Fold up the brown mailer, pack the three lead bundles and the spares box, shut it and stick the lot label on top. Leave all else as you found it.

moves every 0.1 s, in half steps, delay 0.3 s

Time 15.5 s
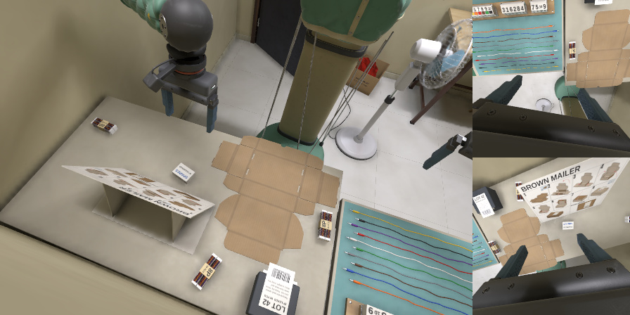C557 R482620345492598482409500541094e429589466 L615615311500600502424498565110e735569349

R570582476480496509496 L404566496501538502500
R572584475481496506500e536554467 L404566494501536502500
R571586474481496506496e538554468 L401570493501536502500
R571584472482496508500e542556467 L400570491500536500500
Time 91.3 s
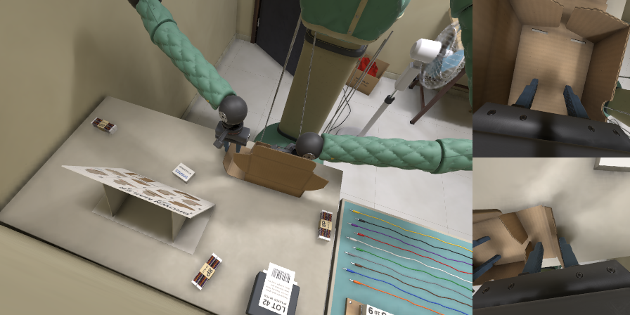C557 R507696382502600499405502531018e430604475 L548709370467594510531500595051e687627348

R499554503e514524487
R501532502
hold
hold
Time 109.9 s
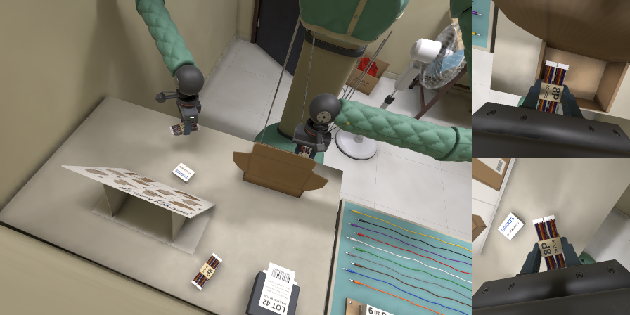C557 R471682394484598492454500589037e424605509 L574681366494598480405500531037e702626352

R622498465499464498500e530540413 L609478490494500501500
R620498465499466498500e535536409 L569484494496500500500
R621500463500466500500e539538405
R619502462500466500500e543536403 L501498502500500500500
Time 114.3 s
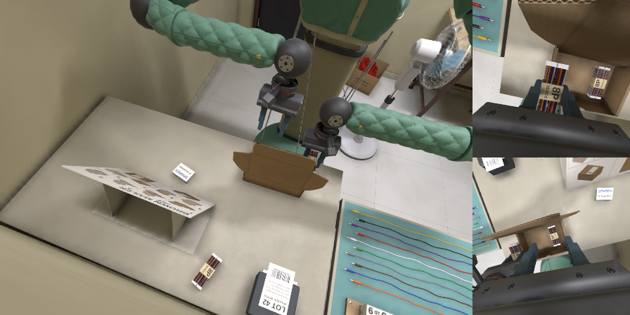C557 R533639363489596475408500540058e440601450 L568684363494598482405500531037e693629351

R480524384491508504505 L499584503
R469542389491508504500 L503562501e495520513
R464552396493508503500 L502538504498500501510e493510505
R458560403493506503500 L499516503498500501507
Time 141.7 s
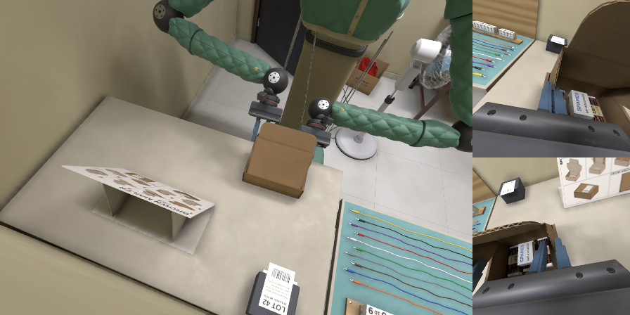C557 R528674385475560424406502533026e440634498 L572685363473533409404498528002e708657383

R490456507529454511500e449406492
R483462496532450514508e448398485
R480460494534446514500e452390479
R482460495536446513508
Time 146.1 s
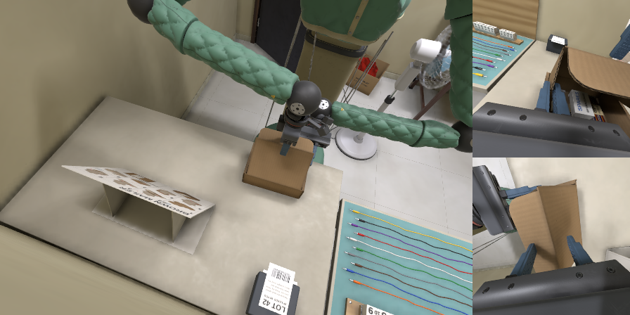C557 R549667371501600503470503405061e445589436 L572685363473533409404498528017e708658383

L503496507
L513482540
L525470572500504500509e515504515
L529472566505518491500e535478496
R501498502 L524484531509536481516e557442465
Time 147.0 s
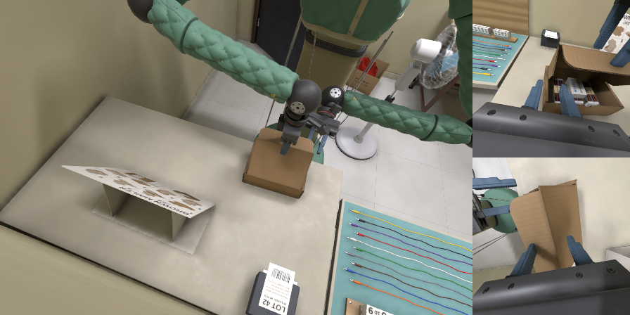C557 R549667371501600503470503405061e445589436 L578681374456543421415508552040e719649380

L518500490515556469500
L514502492516558471503
L507506491516558471500
L499508487515556469500e504422455
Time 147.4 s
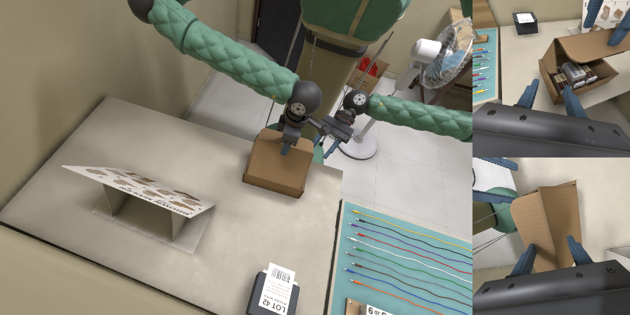C557 R549667370501600503470503405061e445589436 L583682372440561448445516582051e733626369

L488512483513556470500e486452462
L479516483514556472504e472472464
L474518481516556471500e453482457
L473516483516556471500e438478446
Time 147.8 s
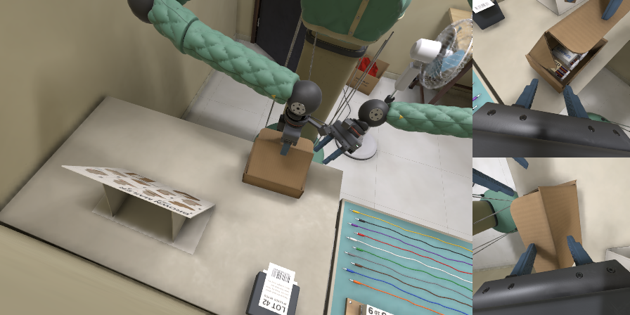C557 R549667371501600503470503405061e445589437 L582685369440577480485514598055e735610361

L477518486515552474500
L482518488511542480500
L489526494507526486500
L496530502
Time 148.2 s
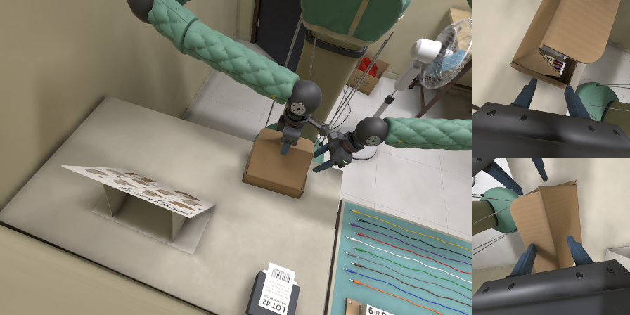C557 R549667370501600503470503405061e445589437 L577689365454588509523503597055e725606352

L498532505
L498530505
L500522504
hold
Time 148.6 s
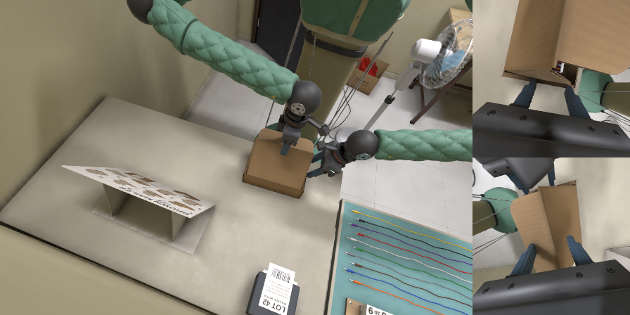C557 R549667371501600503470503405061e445589436 L576694364457590514531500595055e719606349

hold
hold
hold
hold
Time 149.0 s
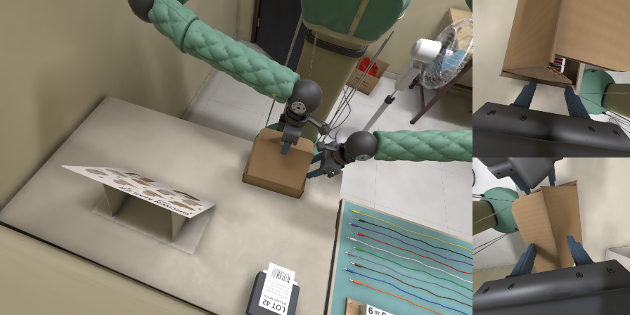C557 R549667371501600503470503405061e445589437 L576694364456589513531501595055e719606349

R494510496494498501500
R492522492488498503500
R493530494483498505500e501508502
R496528500477498508497
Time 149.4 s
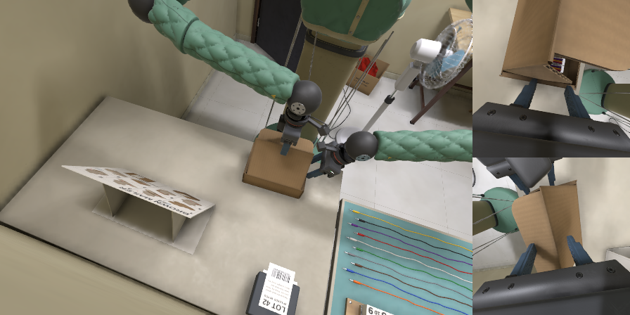C557 R549669370501600501471501404061e445589437 L576694364456589513531501595055e719606349

R498528505474500509500
R500528509471500508500
R501528508469500509495
R502528510467500510491
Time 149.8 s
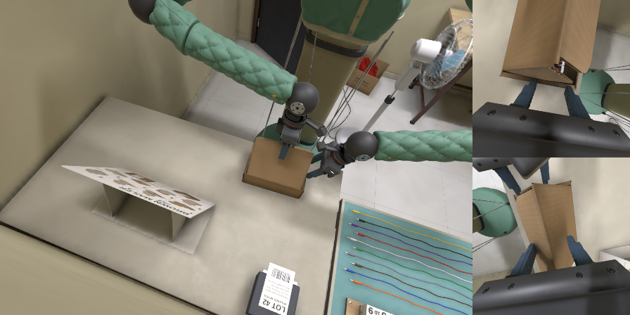C557 R548675370495599486471485405058e445592438 L576694364456589513531501595055e719606349

R504526514469500509500
R506530519473500507496
R504534520476500506500
R504536520479500507495
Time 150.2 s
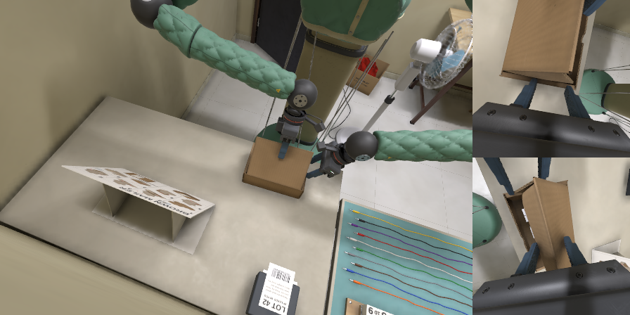C557 R549679371490594467473465410050e444597442 L576694364456589513531501595055e719606349

R503538518481500506500
R505534515483500505500e509530507
R503522512488500503500
hold
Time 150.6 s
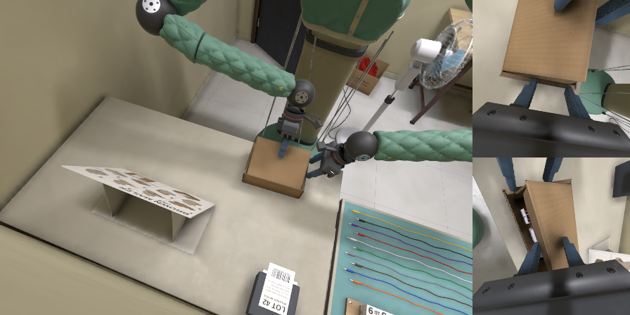C557 R550687375485586451475449418043e445605445 L576694364456589513531501595055e719606349

hold
hold
R504508520517500495513
R509514535533498490524
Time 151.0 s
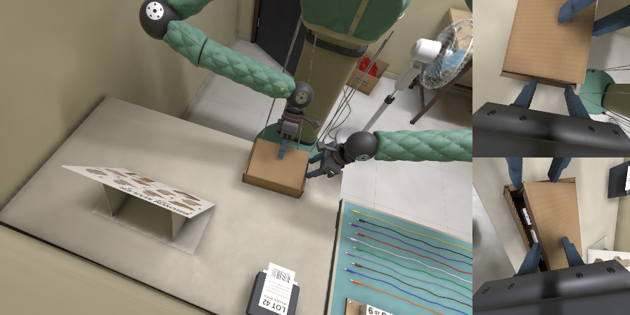C557 R550689376484584448476445420043e446608446 L576694364456589513531501595055e719606349

R511516536536500489500
R507516525533500490500
R503516516533500490500
R500514511533500490500
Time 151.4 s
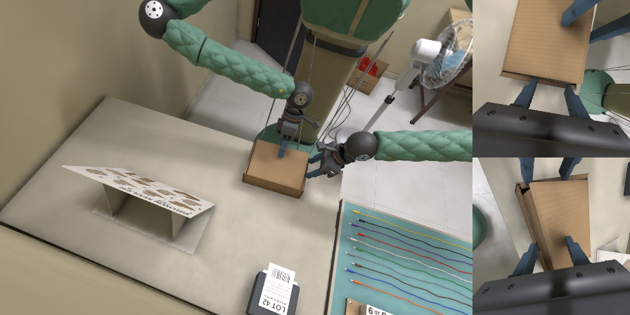C557 R552692381488592462474460412068e446607445 L576694364456589513531501595055e719606349

R501514506526500491500e505490487
R500514504519500494500
hold
R499496503 L500516504
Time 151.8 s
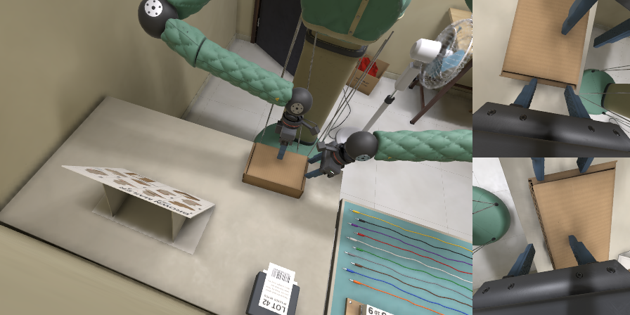C557 R552695383495598483472482406067e446605443 L576694364456589514531501595055e719606349

R499452503 L500488500500498496500
R498414501 L498458496500496496500
R501426502 L497428497
R501470506 L500424504e501466487
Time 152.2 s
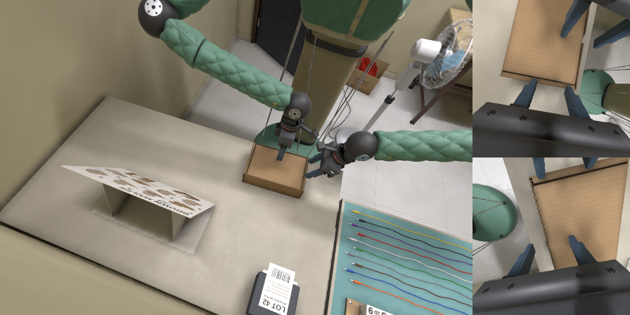C557 R552690383496599487471486405067e446603443 L576693364457589513530500595055e719606349

L501448506
L500478504
hold
hold
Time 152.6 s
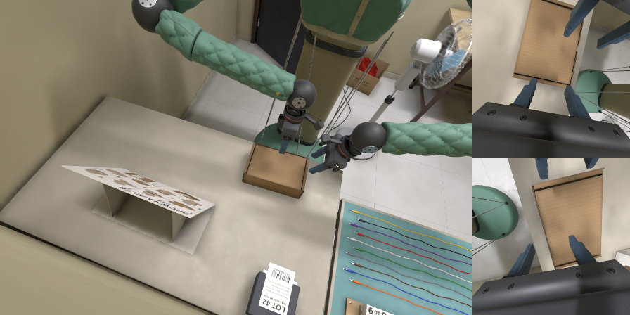C557 R552684383496599487471486405067e444599442 L576681364458590513529500596055e720600347

hold
hold
R465492494502500495484 L477496458476502510479
R428484485504500489467e459466546 L454496409452504521500
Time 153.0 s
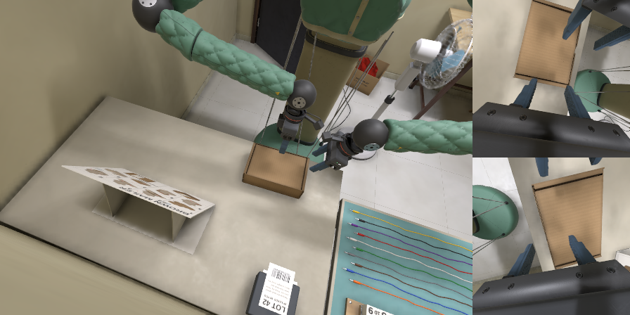C557 R552684383496599487471486405067e444599442 L576681363458590513529500596055e720600347

R407482481505500487500 L443496383440502524500
R407482481505500487475 L446494380438500523500
R410484482506500489500 L452494379439494520500
R411480480504500489483 L459494376437488516500e469554509
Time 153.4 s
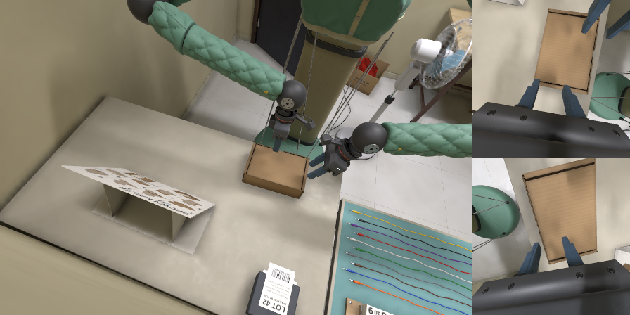C557 R539682379503599490471491405024e437593451 L567680345447584487529533590034e719603347

R413482481504498489500 L462496377439482511500
R419484483504498489500 L463496379441478504500
R445488489 L461498380442472497500
L457500386445468489500e397562492
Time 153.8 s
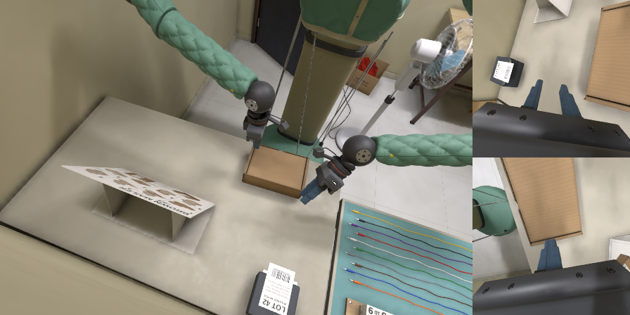C557 R520678375511599493471497404000e430588463 L559680319443565450517569570034e714612349

R499498503500500500500 L455510391449466483500e375558489
L455518402452466484496e373554494
L466544426452476495500e394564513
L479562452455490506500e422566527
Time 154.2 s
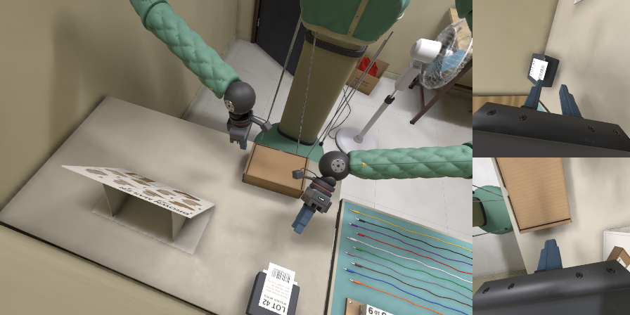C557 R515677374513599494471498404000e427586467 L551681299458547422512588547034e696625349

L496548480469498509500e458546523
L500518496e474522511
hold
hold
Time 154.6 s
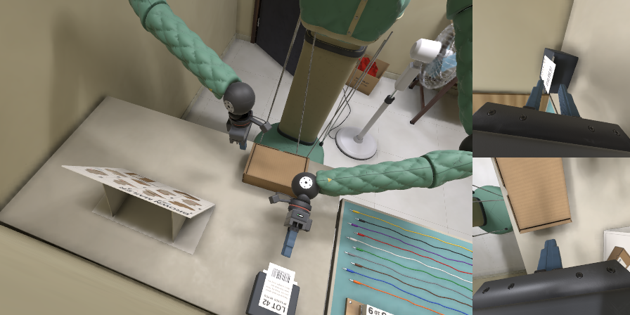C557 R515677374513599494471498404000e427586467 L545692287467521408507598520030e682636352

hold
L500498500
hold
hold
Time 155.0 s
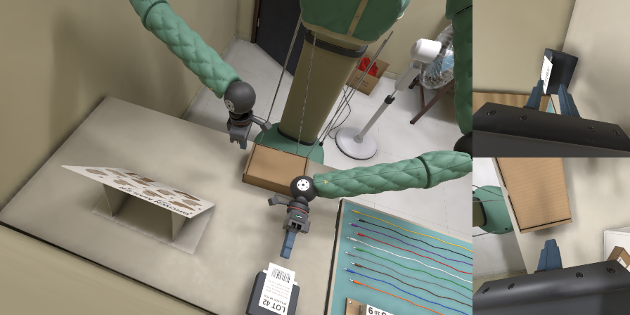C557 R515677374513599494471498404000e427586467 L545692287467521408507598520030e682636353

R504498500 L503496501
L504496500
hold
R503496501
hold
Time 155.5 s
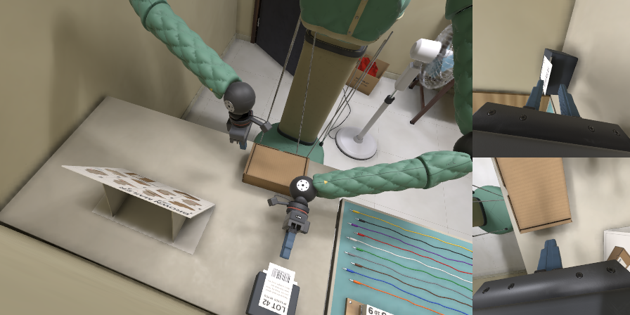C557 R516677374513599494471498404000e428586467 L546692287467521408507598520030e682636352

hold
L495496483500500500497
L489496464
L484496453500500500497
L487498455
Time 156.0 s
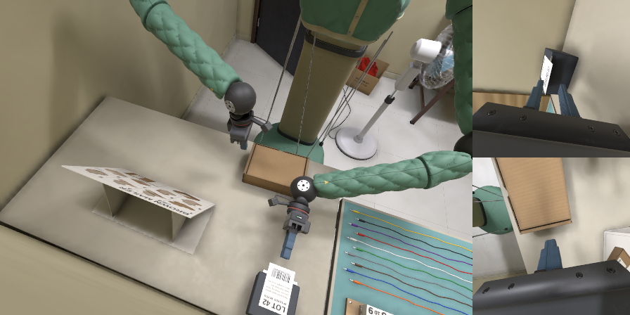C557 R516677374513599494471498404000e428586467 L545692285467521408507598520027e681636352

L493496473
L499496492
hold
L501496502500500500488
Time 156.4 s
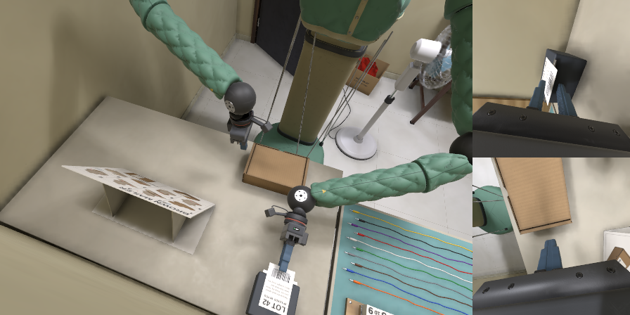C557 R516677374513599494471498404000e428586467 L542692277467521408507598520024e677635351

hold
hold
L503498501500500500488
hold
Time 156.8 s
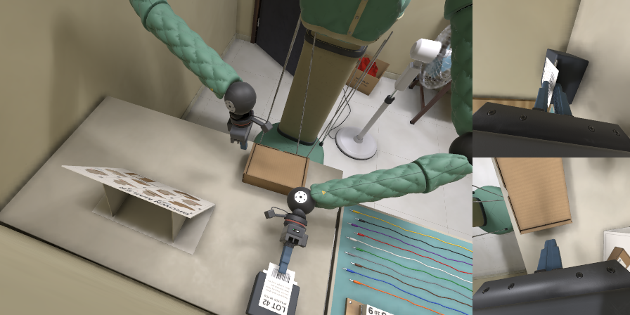C557 R516677374513599494471498404000e428586467 L542692277467521408507598520012e677635351

L503502503500500500500
hold
hold
hold
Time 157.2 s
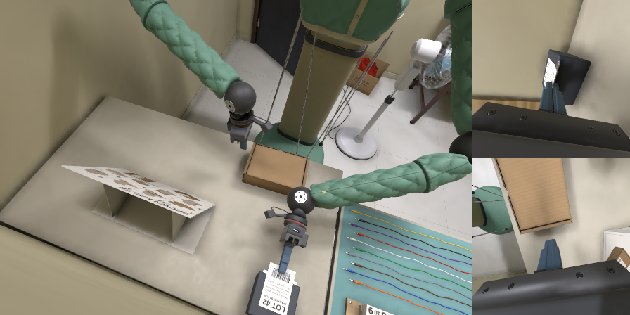C557 R516677374513599494471498404000e428586467 L542691277467520408507598519000e677635351

hold
L506500515e494496496
L511492526
L516482543
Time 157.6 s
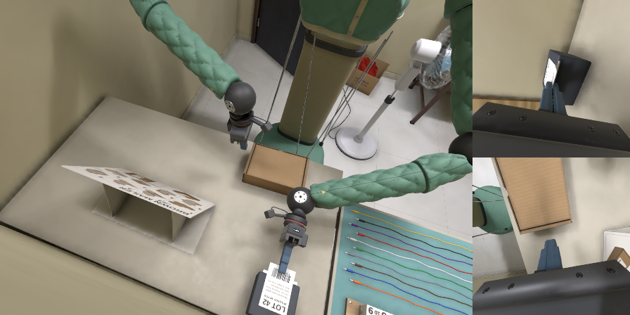C557 R516677374513599494471498404000e428586467 L542691277467519408506598518000e677636351

L520472557
L520450552
L518436556500502500500e525484493
L510434574499514503500e538476492
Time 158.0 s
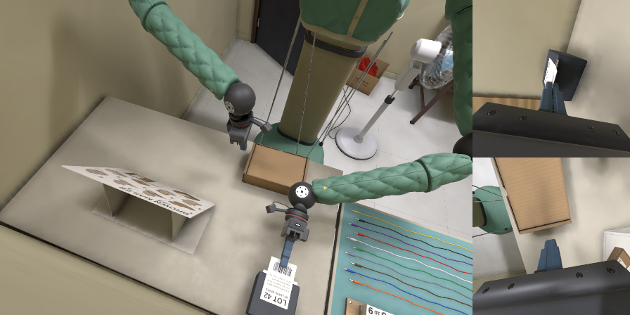C557 R516677374513599494471498404000e428586467 L545687285467521408507598519000e681635351

L498440592499528503500e546476495
L493448610498536505500e550478500
L491452620498540505500e548478501
L493458625498538505500e543482503
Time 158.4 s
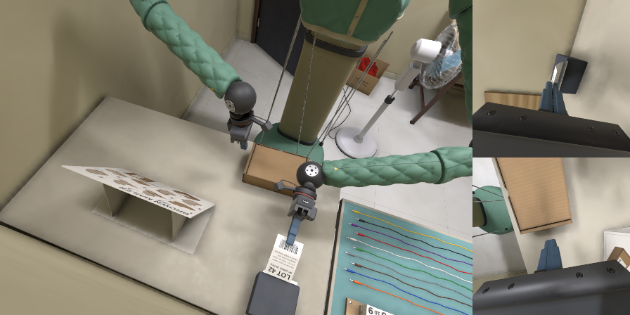C557 R516677374513599494471498404000e428586467 L546676299458520411508598519000e691630350

L499462624498532505500e535490506
L507476623499516503500e517512514
L512490623500498500500e494536522
L513508621499482498500e468562531
